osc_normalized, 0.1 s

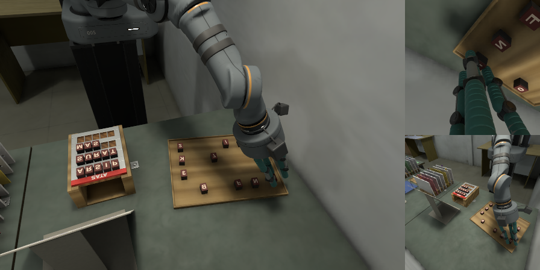R 721 361 43, 17 43 -89, -33 -82 -46, 28. Camera 1000 28 562, -65 27 -71, 34 94 5

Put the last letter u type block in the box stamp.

[-0.015, -0.027, 0.070, -0.011, -0.001, 0.012, 0.65]
